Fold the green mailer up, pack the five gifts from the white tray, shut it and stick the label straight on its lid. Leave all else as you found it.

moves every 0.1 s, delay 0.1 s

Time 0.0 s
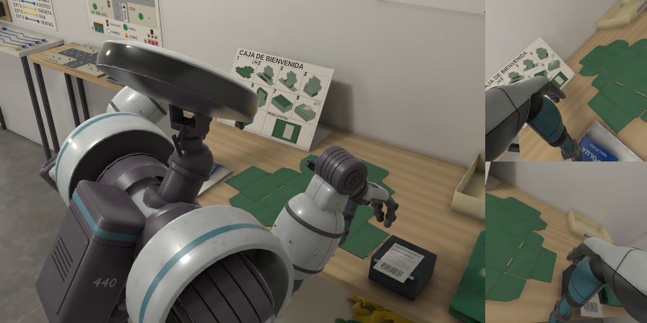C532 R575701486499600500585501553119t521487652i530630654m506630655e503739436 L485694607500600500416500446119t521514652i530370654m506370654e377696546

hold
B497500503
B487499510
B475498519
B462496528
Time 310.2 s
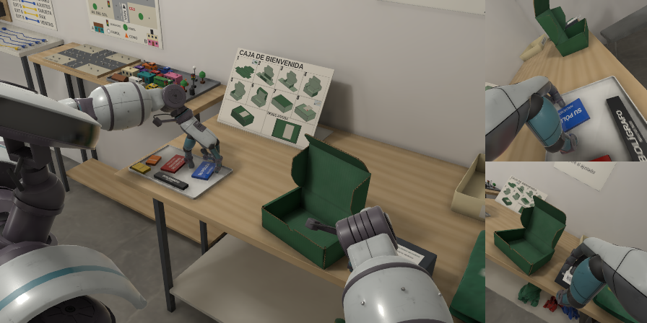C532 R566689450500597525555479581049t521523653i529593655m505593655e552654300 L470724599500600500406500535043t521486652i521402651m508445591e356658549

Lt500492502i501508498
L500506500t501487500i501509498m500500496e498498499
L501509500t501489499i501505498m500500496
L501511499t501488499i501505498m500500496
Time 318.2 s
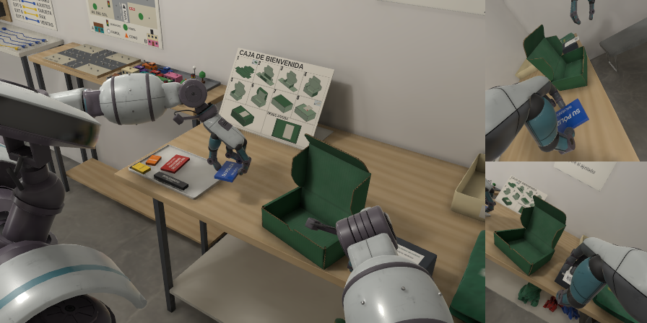C532 R566689450500597525555479581049t521523653i529593655m505593655e552654300 L497702554500600500407500537033t523478643i523405646m509444579e363651552

L531496456e524502503
L533497458e529501503
L537497461e534500503
L541498466500501500500
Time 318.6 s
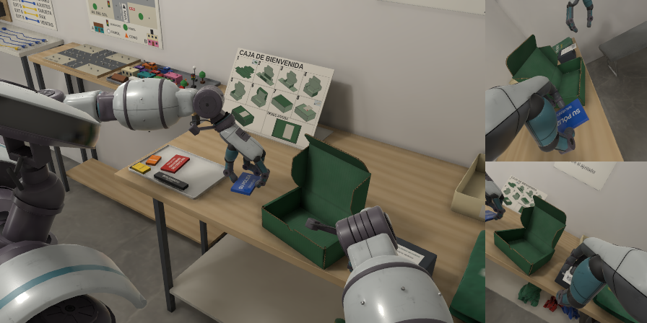C532 R566689450500597525555479581049t521523653i529593655m505593655e552654300 L510701536500600500407500537033t523478643i523405646m509444579e375651552

L544500469
L546499472
L547500473500500499500e547501496
L547500473e547499494
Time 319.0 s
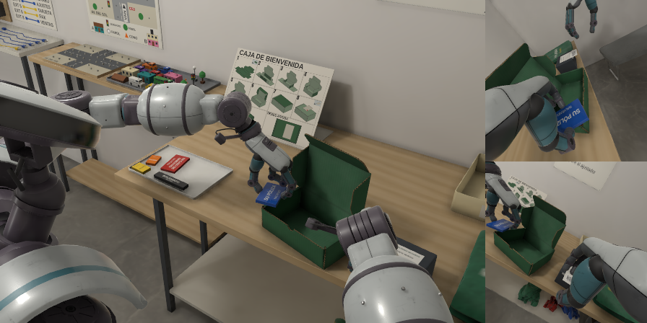C532 R566689450500597525555479581049t521523653i529593655m505593655e552654300 L529701523499600500407499538033t523478643i523405646m509444579e395653551

L547501474e547500492
L542506476e543503491
L536512480e535506491
L522523488e520511493
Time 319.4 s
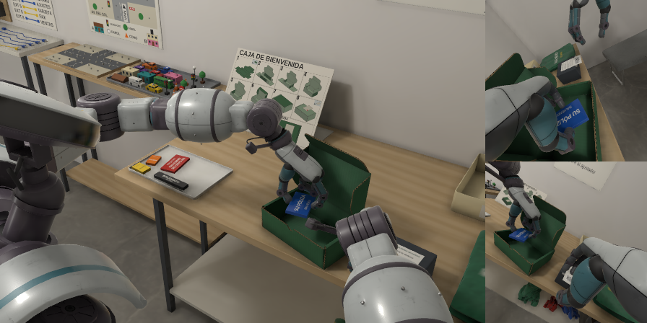C532 R566689450500597525555479581049t521523653i529593655m505593655e552654300 L545702514499600500407499538033t523478643i523405646m509444579e413653547

L510535494e508517495
L501543500e501521496
L499542500e498520497
L499534500e498516497
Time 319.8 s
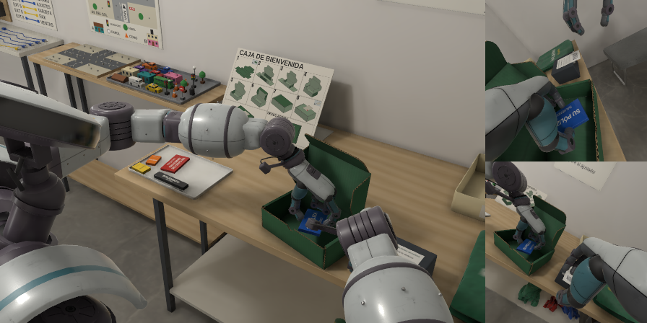C532 R566689450500597525555479581049t521523653i529593655m505593655e552654300 L549719511500600500407500538033t523478643i523405646m509444579e416661545

L500526500e498511498
L500513500e499506499
L499506500
hold
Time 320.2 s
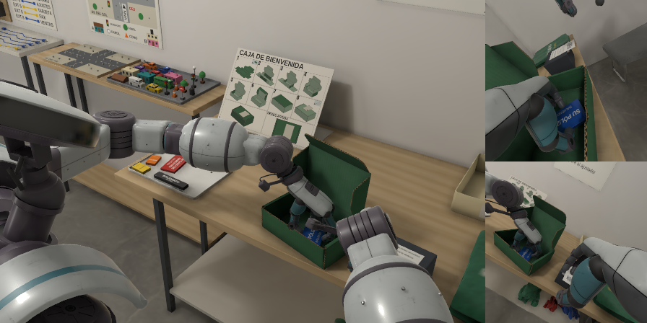C532 R566689450500597525555479581049t521523653i529593655m505593655e552654300 L549726511500600500407500538033t523478643i523405646m509444579e415664544

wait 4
L500501501
hold
hold
hold
L500499500t500495499i500505499
L500496500t500499500i500501500
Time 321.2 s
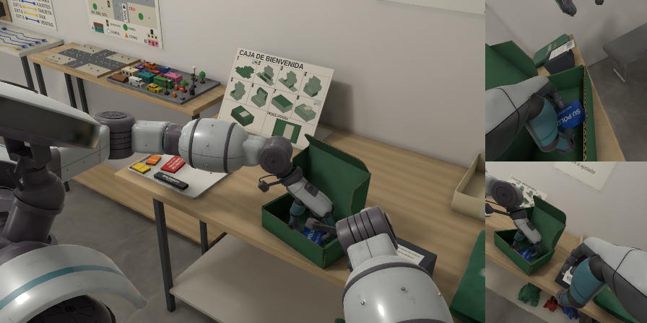C532 R566689450500597525555479581049t521523653i529593655m505593655e552654300 L549726511500600500407500538033t523478643i523405646m509444579e415664544

L500494500t500501501i500500501
L500490500t500500501i500499502
L500473500t500500502i500499503
L500454501t499502505i499497505m500501502e500478504
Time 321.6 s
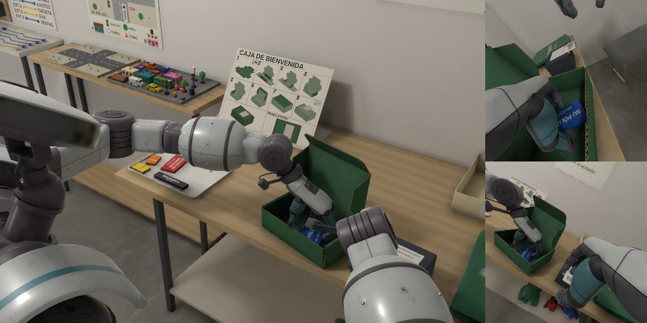C532 R566689450500597525555479581049t521523653i529593655m505593655e552654300 L549723511500600500407500538035t522479644i522404647m509444579e415662545

L497446502t499505508i500498506m500501507e496472506
L490453505t497506507i500497505m500500507
L475471514t501505504i500496503m500500508
L462486523t500504502i499496501m500500507
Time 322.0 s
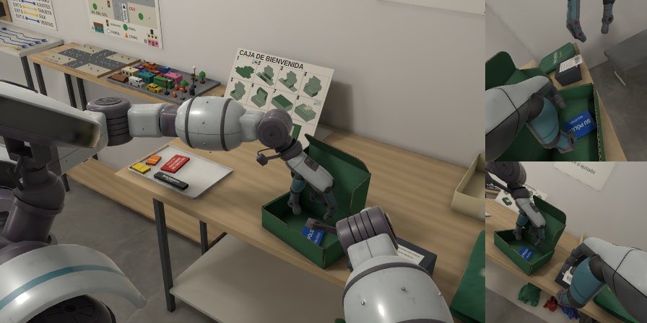C532 R566689450500597525555479581049t521523653i529593655m505593655e552654300 L546702513500600501407500538042t520484652i522400654m509445586e410653548

L452497528t502503501m500501506e452498510
L450499529e449497508
L450500528t500501500i500499500e447496506
L450500528
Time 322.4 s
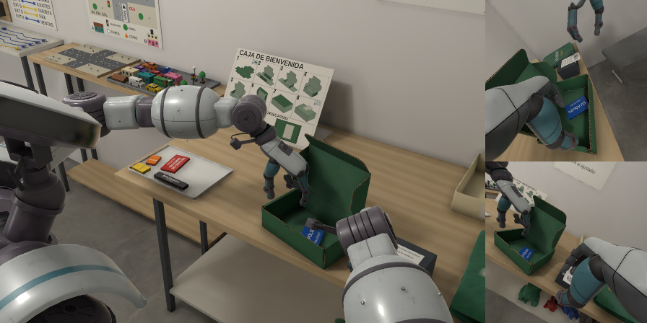C532 R566689450500597525555479581049t521523653i529593655m505593655e552653300 L527700525501600500407500538046t522488654i521396655m509446592e389652552

L451501530
L453501533t500500499i500500499
L456503537e460496498
L458503540499501501500
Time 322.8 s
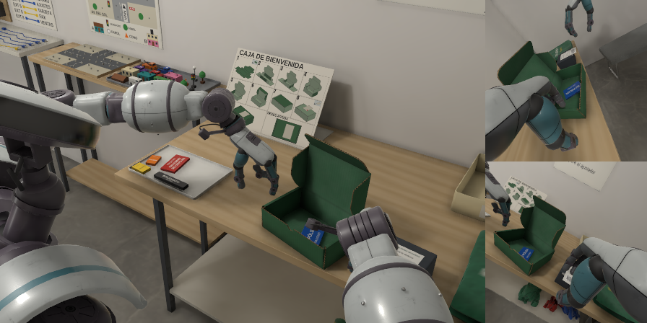C532 R566689450500597525555479581049t521523653i529593655m505593655e552654300 L507701538501600500407500538046t521488653i521396654m509446592e370651552

L460503542t498500499i500500499
L461504542500501501500t500500499i500501499
L462504543500501501500t499499499e473496495
L462503542500502501500t501500500i500501499e476495495
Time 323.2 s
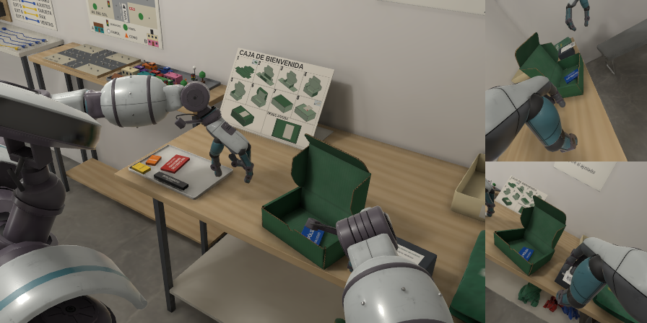C532 R566689450500597525555479581049t521523653i529593655m505593655e552654300 L489702558500600500408500539046t521487652i521397653m509446592e356651551

L462503543t500498501i500503500e478496495
L462504543t501495501i501506500m500500497e480498495
L462504543500501500500t500499499i500500499m500500501e482499495
L462504542t500499500i500500499m500500501e486499496
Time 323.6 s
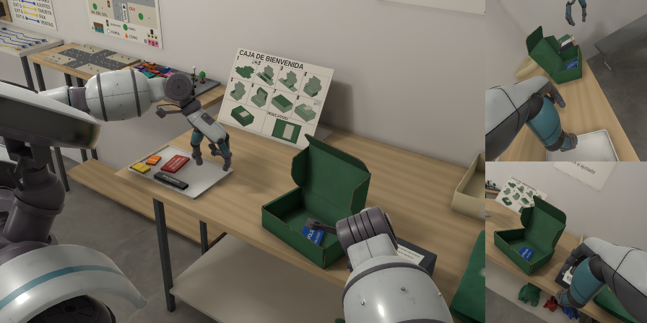C532 R566689450500597525555479581049t521523653i529593655m505593655e552654300 L475703574500600500409500541041t521485653i522401653m509446591e348650549

L461504542500501501500t500497501i500502500m500500499e489498497
L461504543t500501498i500499498m500499500e492497498
L462504543501501501500t501500500i500500499
L462503543501501501500t500498500i500502499m500500499
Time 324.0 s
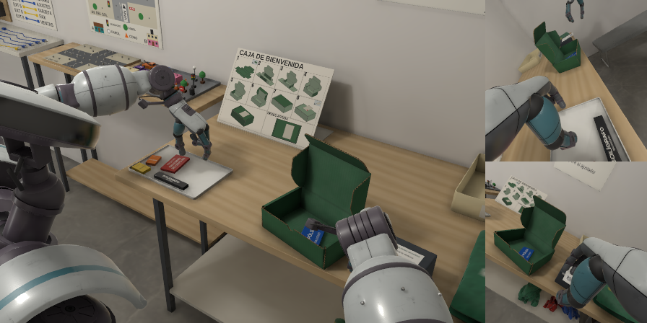C532 R566689450500597525555479581049t521523653i529593655m505593655e552654300 L457705595501600500409501542041t522484651i522400651m509445592e343649548

L462504542500501501500t500502498i500499498m500500501
L464503540500501501500t500500499i500500499
L477502525t500498501i500503500m500500499
L492501509t500501499i500498500m500500501
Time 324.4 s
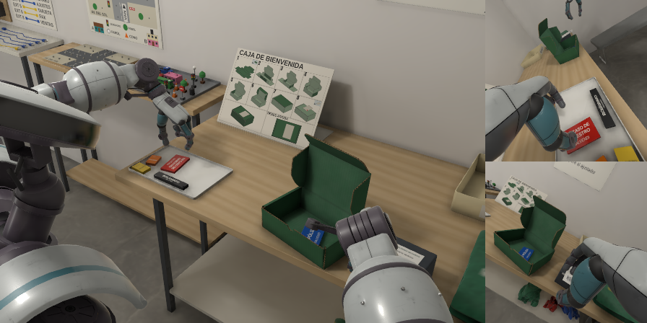C532 R566689450500597525555479581049t521523653i529593655m505593655e552654300 L444706610501600499410501544040t522484651i522401650m509446592e344650548

Lt500500501i500501499m499500500
Lt500498501i500503499m500500498
Lt500493501i501507499m500501496
Lt501494500m500500496
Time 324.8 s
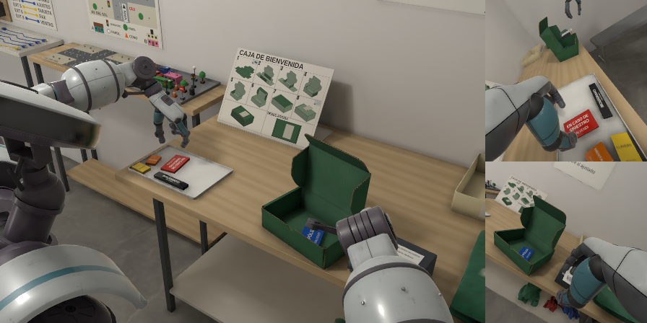C532 R566689450500597525555479581049t521523653i529593655m505593655e552654300 L444706610500600500410500544036t522482652i522405649m509446590e344650548

L500510500t500497500i500502500m500500498
L500527497t500503499i500496501m500500501e499504499
L500537496t497506498i499492502m500500504e499506499
L501533498t500507498i499492502m500500505
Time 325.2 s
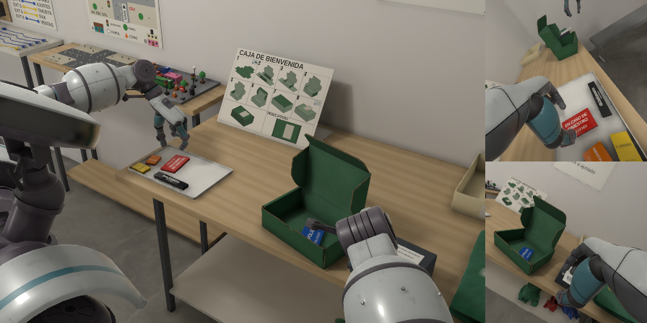C532 R566689450500597525555479581049t521523653i529593655m505593655e552654300 L444713610499600500410500544034t522480652i522405649m508446589e344651547

L500527499t502505499
L500521499t501503499
L500515499t501501500
hold
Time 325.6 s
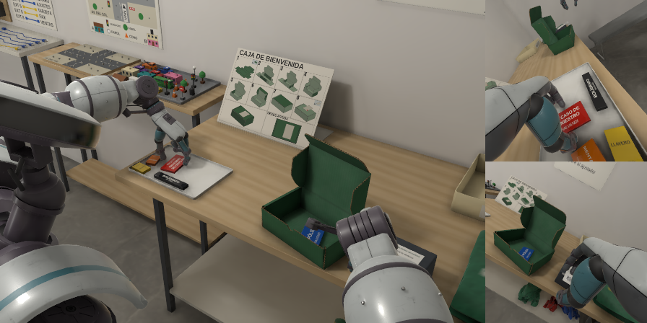C532 R566689450500597525555479581049t521523653i529593655m505593655e552654300 L444724609500600500410500544043t523486650i521399651m508446593e345655547

Lt499500500i500499500
Lt501501500
hold
L500504500t499499497i501502495
L500507500t500496497i500502500
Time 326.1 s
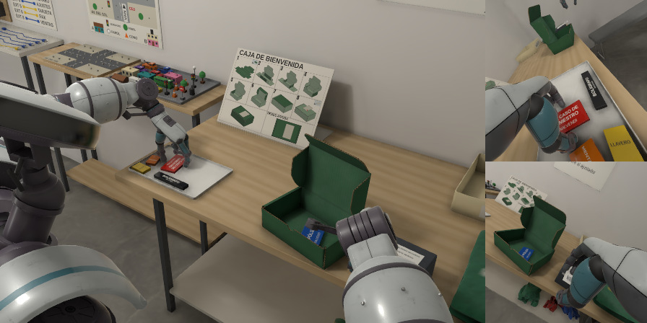C532 R566689450500597525555479581049t521523653i529593655m505593655e552654300 L444724609500600500410500544043t522486650i521399651m508446593e345655547

L500508500t500491498i501507500m500500497
L501509500t501486497i501512499m500501496
L500510500t501487497i502512498
L499511501m500500496
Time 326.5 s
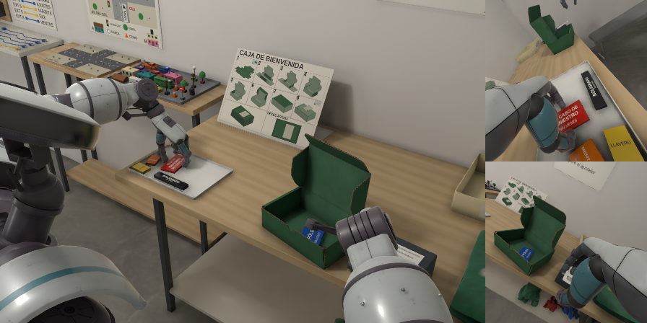C532 R566689449500597525555479581049t521523653i529593655m505593655e552654300 L445725609501600500410501544031t522477646i522405648m508446590e345655547

L498511501t501495499i501506499m500500496
Lt500500499i500501500m500500496
Lt500502500i500499500m500500497
Li500500501m500499498
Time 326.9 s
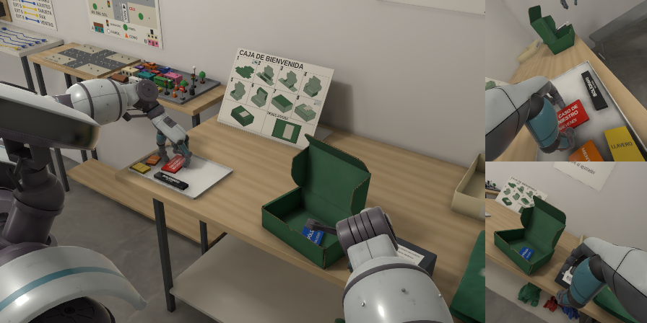C532 R566689449500597525555479581049t521523653i529593655m505593655e552654300 L445725609501600500410501543031t522477645i522405647m508446586e345655547

Lt500501500i500501500m500499500
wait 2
L498505501
L498500501t501500499i500501499m500500501
L498491501
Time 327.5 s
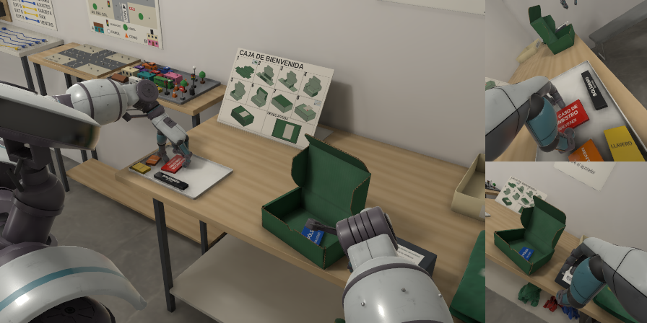C532 R566689450500597525555479581049t521523653i529593655m505593655e552654300 L444725609501600500410501543033t522478645i522404647m508445585e345655547

L499482500m500500501
L500483499t500499499i500501499
Lt500499499i500502499
Lt501502495i501498495m500500507
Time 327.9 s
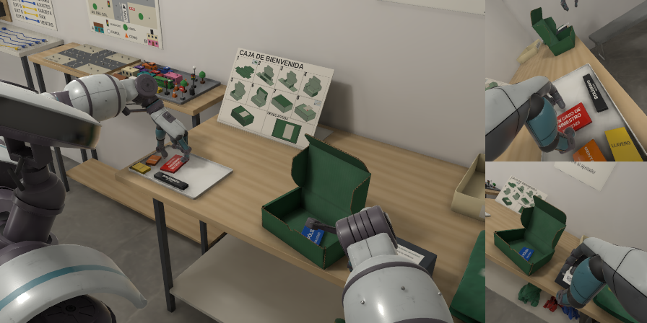C532 R566689450500597525555479581049t521523653i529593655m505593655e552654300 L444720609500600500410500544031t523477643i523406645m508445586e344654547

Lt501500492i501500492
Lt501499491i501500492
L501490499t501497494i501503494
L503471497t501497498i501504498e497489500
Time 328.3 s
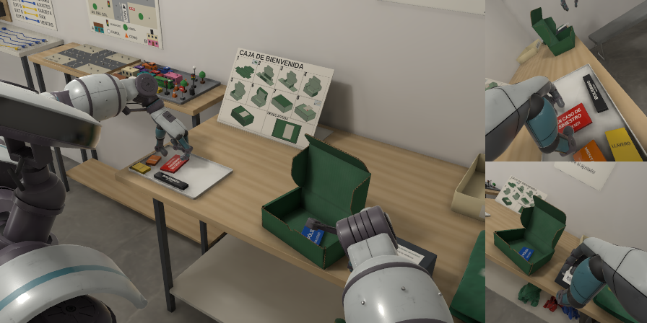C532 R566689450500597525555479581049t521523653i529593655m505593655e552654300 L444720609500600500410500544030t524476634i524407637m508445593e344653547

L509461491i501504499e495486499
L519467480500499500500t500498500i501505500e497490500
L528482469t500498500i501505500e497495499
L535491463500499500500t500497500i501505500e500498500
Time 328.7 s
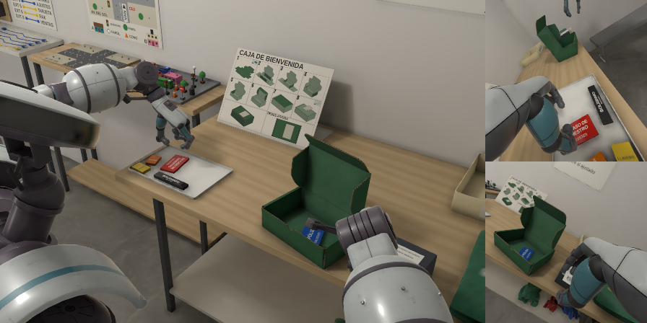C532 R566689450500597525555479581049t521523653i529593655m505593655e552654300 L451706601500600500410499543024t524473633i525413635m508445593e343649547

L538495460t500495500i500505500e503499501
L539496458499499499500i500505500
L538497457499499499500t500496500i500505500
L538497458t500497500i501505500
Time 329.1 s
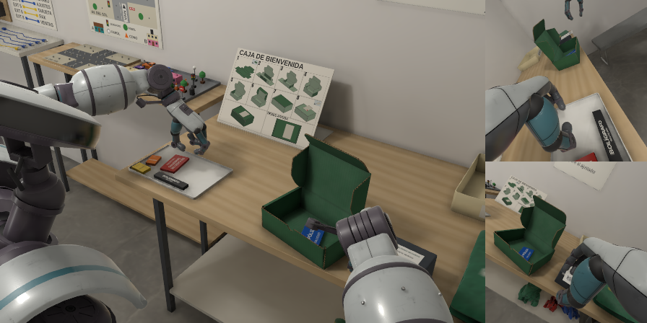C532 R566689450500597525555479581049t521523653i529593655m505593655e552654300 L466704584499600500409499541016t524468634i526419635m508445593e345649548

L539497458500499499500t500497500i501505500e514501504
L539497457t500497500i501505500e518501505
L539496458500499499500t499496500i500505500e519501505
L539497458t499496500i500505500e521502505
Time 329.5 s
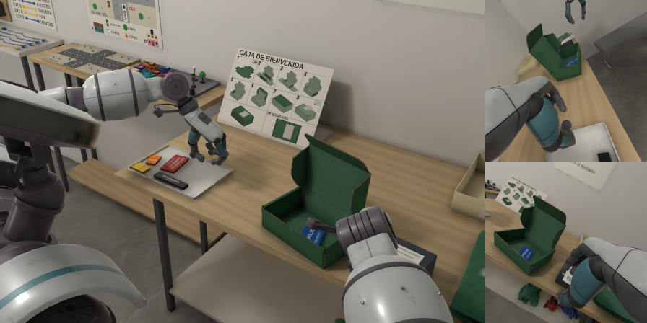C532 R566689450500597525555479581049t521523653i529593655m505593655e552654300 L480703568500600501408499540010t525465634i527425635m508445593e352650550

L539496458499499500500t500496499i501505500e524503505
L539497457499499500500t500496499i500505500e527502505
L539497458500499499500t500496500i500505500e530501505
L539497459500499499500t500496500i500505500
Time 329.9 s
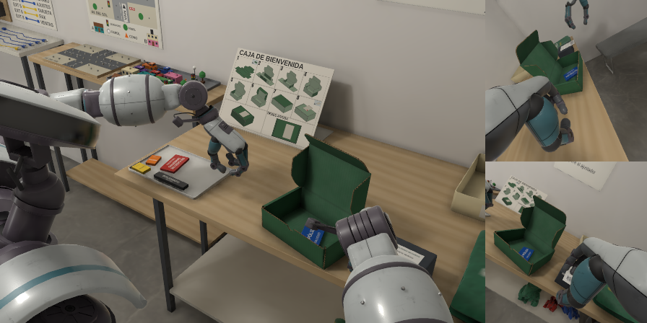C532 R566689450500597525555479581049t521523653i529593655m505593655e552654300 L498702547499600500408499539001t524460633i527431636m508445593e364651552

L541497460t500496500
L543498464t500495500
L546499467t500495500i500501500e545502501
L548500470t500495500e547498500
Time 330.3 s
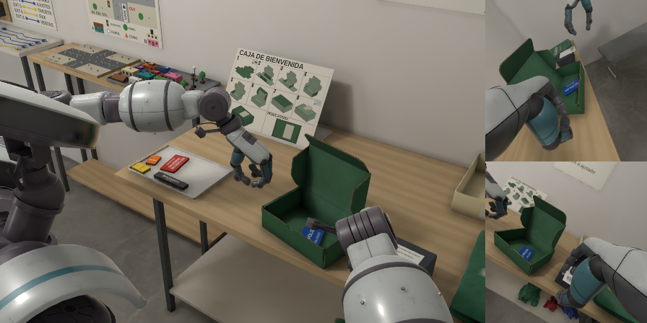C532 R566689450500597525555479581049t521523653i529593655m505593655e552653300 L514701533500600500407500538000t524455633i528435636m508445593e381652552

L550500471t500495500
L550501471t500495500
L550501472t501497498i501504498m500500499
L548502473t501494496i501507496m500501496e548500491
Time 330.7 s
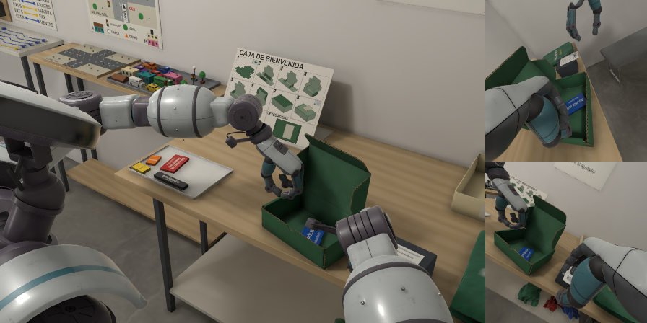C532 R566689450500597525555479581049t521523653i529593655m505593655e552654300 L534701520499600499408500538000t524451634i528434636m508445593e403653550

L541509477t502491494i502510494
L527521485m500500496
L514534493m500500496
L504543499m500500496
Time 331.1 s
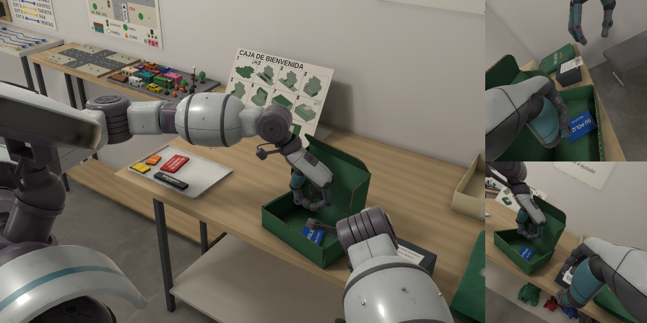C532 R567689450500597525555479581049t521523653i529593655m505593655e552654300 L549707511499600500408499538000t524451633i528435635m509446588e416657546

L500542500m500500496e499518497
L499535500m500500496
L500521500m500500496
L500511500m500500496
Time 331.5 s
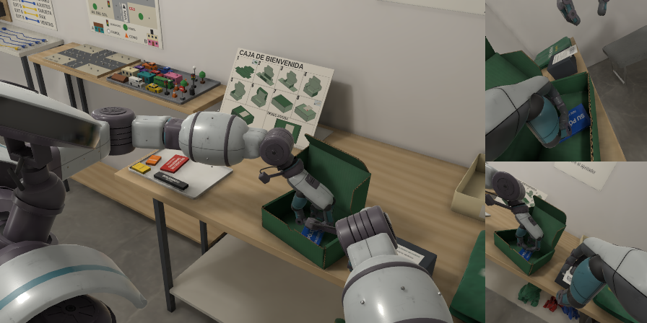C532 R566689450500597525555479581049t521523653i529593655m505593655e552654300 L549723511500600500408500538000t524451633i528435635m509446583e416663544

hold
Lm500499498
Lm500499498
L499489500t501492496i501508495m500499500
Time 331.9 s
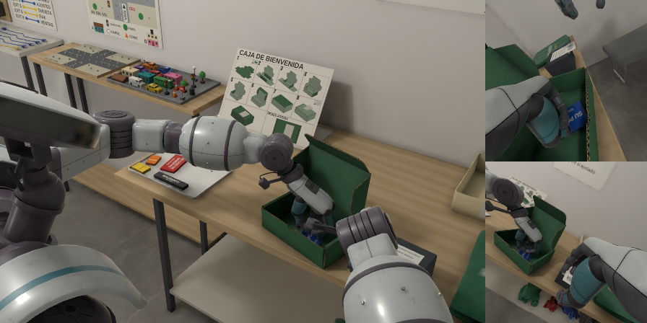C532 R566689450500597525555479581049t521523653i529593655m505593655e552654300 L549724511500600500407500538000t524451633i528435635m509445579e416664544

L500467500t501498498i501502498m500500505
L499450501t500501500i500498500m500502509e499475505
L496446502t500506500i499492500m500500508e498473505
L486457507t500502501i499495501m500499508e487478507
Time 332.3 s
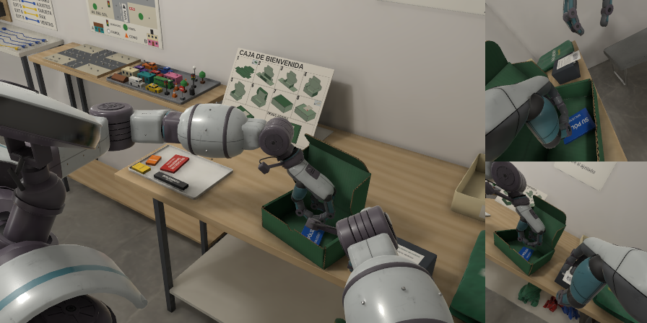C532 R566689450500597525555479581049t521523653i529593655m505593655e552654300 L548704512500600500408500538000t524454633i527431635m509446588e415655546

L471475517t500505500i499494500m500499506
L458490525t500502500i500498500m500501504
L452496528t500505500i499495500m500501502
L450498529t500502500i500498500e450498507
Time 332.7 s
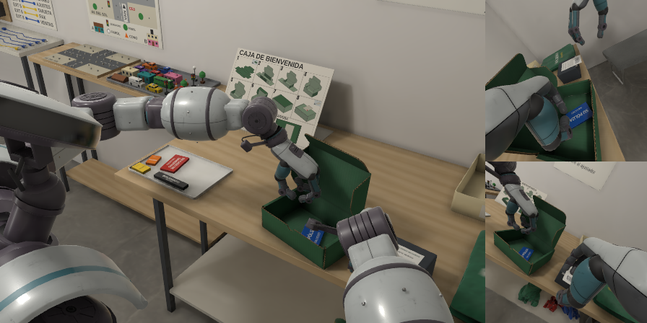C532 R566689450500597525555479581049t521523653i529593655m505593655e552654300 L534699521501600500407501538000t524457633i527427635m509446593e399653551

L449499528t500505500i499495500e449496505
L450499529t500502500i500498500e449495503
L451500531t500505500i499495500e452497501
L454501534t500502500i500499500e456497499
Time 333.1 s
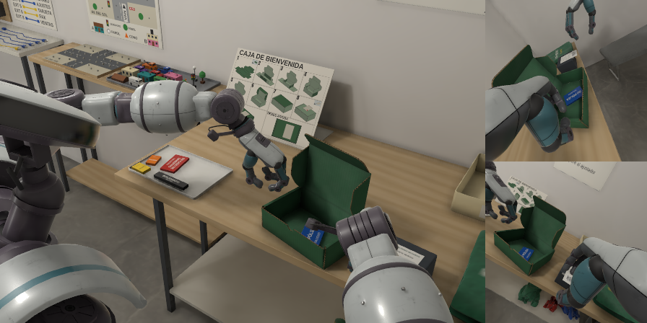C532 R566689450500597525555479581049t521523653i529593655m505593655e552654300 L513699533501600500407501538006t524461633i526423635m509446593e378651552

L456503537t500505501i499496500e459499497
L459505540t500502501i500498500e464498496
L460505542500501501500t500505500i499495500e469497496
L461504542t500502500i500498500
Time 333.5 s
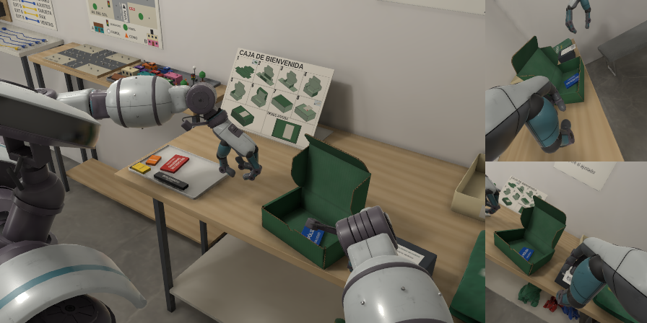C532 R566689450500597525555479581049t521523653i529593655m505593655e552654300 L496700550501600500408501539012t524465633i526419635m509446593e361650551

L461505543500501501500t500505500i499496500
L461506543500501501500t500502500i500498500
L462505543t500505500i499495500
L461505542500501501500t501502500i500498500e480495495
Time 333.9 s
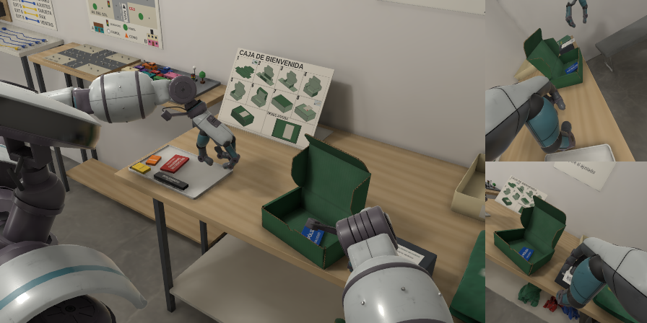C532 R566689450500597525555479581049t521523653i529593655m505593655e552654300 L480702568500600500408500540018t524469633i525415635m509446593e351651549

L461504542t500505500i499495500
L462504542500501500500t500502500i500498500
L462505542500501500500t500505500i500495500
L461505542500501501500t500502500i500499500
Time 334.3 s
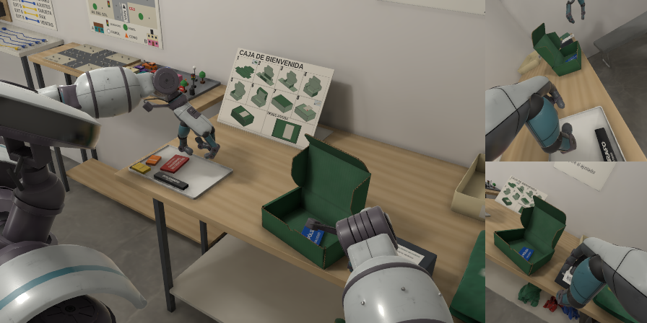C532 R566689450500597525555479581049t521523653i529593655m505593655e552654300 L464704586501600500409501541024t524473633i525411636m509446593e344650548

L461505543501501501500t500505502i499496501e495497499
L461505543501501501500t500502500i499498499e497497499
L462505542500501501500t498505506i499495505e501499500
L469504534500501501500t495506510i498495509e503500501
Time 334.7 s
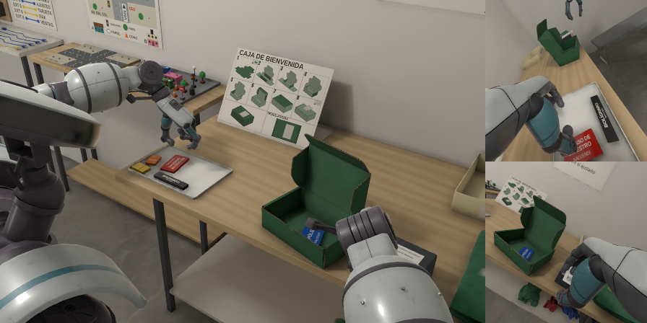C532 R566689450500597525555479581049t521523653i529593655m505593655e552653300 L448706605501600500410501543030t524477635i524407636m509446593e342649547

L484503518t496509515i498494514
hold
L501499499t498504506i499497505
Lt499502502i499498502
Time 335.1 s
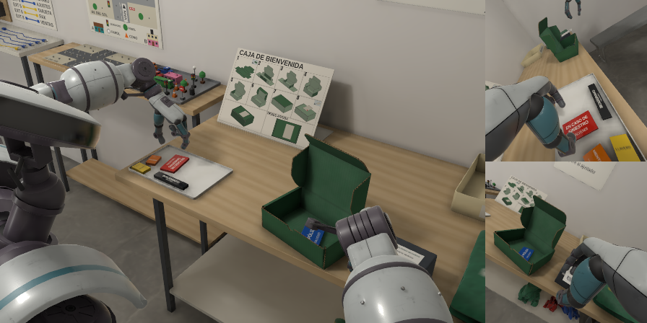C532 R566689450500597525555479581049t521523653i529593655m505593655e552654300 L444707609500600500410500543043t519486650i522400650m509446593e343649547

Lt499500500
L500503500t501500499
L500516500t501498499
L499531500t501499500
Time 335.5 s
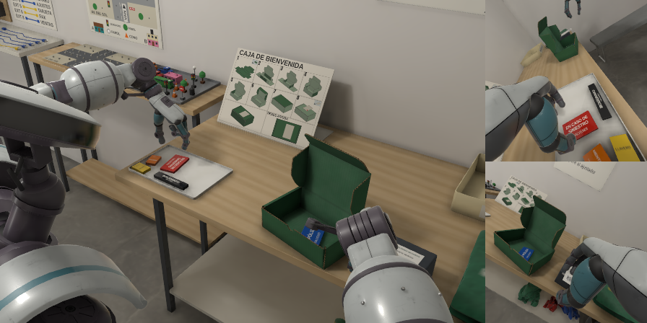C532 R566689450500597525555479581049t521523653i529593655m505593655e552654300 L444709609500600500410500543044t519486650i521398651m509446593e343650547

L499535500t502500500
L499530501
L500523501
L500518500
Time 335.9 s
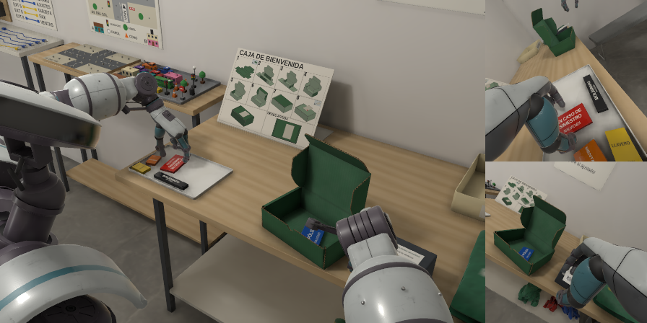C532 R566689450500597525555479581049t521523653i529593655m505593655e552654300 L444722610500600500410500543043t521486650i521398651m509446593e344654547

L500511499
hold
hold
L500503500
Li501500500
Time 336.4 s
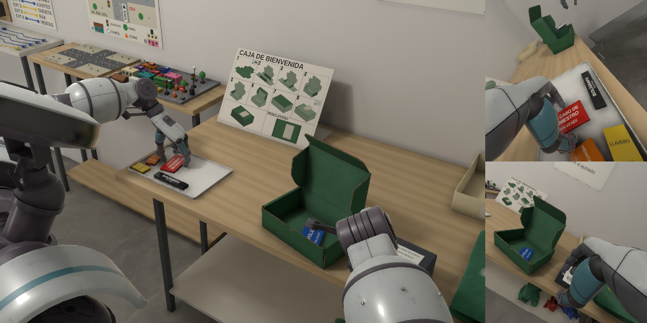C532 R566689450500597525555479581049t521523653i529593655m505593655e552654300 L444724609501600500410500543043t521486650i521398651m509446593e344655547

L500504500
Lt502499500i501499500
Lt501500500
hold
Lt500499498i501502497
L500506500t501495491i501505492
L500508500t501495491i501505492
L501508500t501495491i501504492
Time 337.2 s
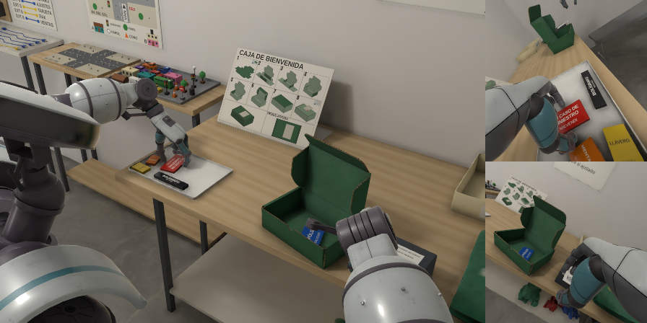C532 R566689450500597525555479581049t521523653i529593655m505593655e552654300 L444726609500600500410500543037t523481642i523403644m509446593e345656547

L500505500t502495492i502504492
Lt501495493i501505493
Lt501497497i500500499
Lt500498503i500503502m500500499
